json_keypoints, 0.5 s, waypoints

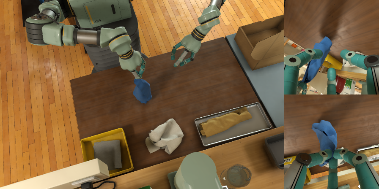R 483 77 1049, 10 20 -97, 59 78 22, 2, tips 0 -7 145, 7 7 146, -6 7 146. L 435 278 972, 20 -61 -76, 25 79 -57, 41, tips 0 28 147, 25 -14 147, -25 -14 147. Base. Camera 1003 17 1953, -42 5 -91, 27 96 -7
{"right": {"points": [470.5, 52.5, 1165.6, 476.3, 68.3, 1046.2, 488.9, 85.1, 1051.0], "thumb": [0.0, -7.0, 145.3], "index": [6.7, 6.9, 145.7], "middle": [-6.4, 7.3, 145.6]}, "left": {"points": [410.8, 351.5, 1063.6, 442.6, 301.6, 954.9, 427.5, 254.0, 989.2], "thumb": [0.0, 28.0, 146.7], "index": [24.6, -14.3, 146.9], "middle": [-24.7, -14.2, 146.9]}, "base": [0.0, 0.0, 0.000]}

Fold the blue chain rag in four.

{"right": {"points": [474.6, 26.9, 1201.0, 482.6, 49.7, 1083.0, 498.0, 61.5, 1088.1], "thumb": [0.0, 4.4, 138.7], "index": [2.4, 1.2, 142.6], "middle": [-2.6, 1.6, 142.6]}, "left": {"points": [422.3, 351.2, 1056.3, 462.1, 285.0, 959.6, 424.5, 247.8, 988.4], "thumb": [0.0, 28.7, 146.5], "index": [24.8, -14.2, 146.5], "middle": [-24.9, -14.0, 146.7]}, "base": [0.0, -0.1, 0.000]}
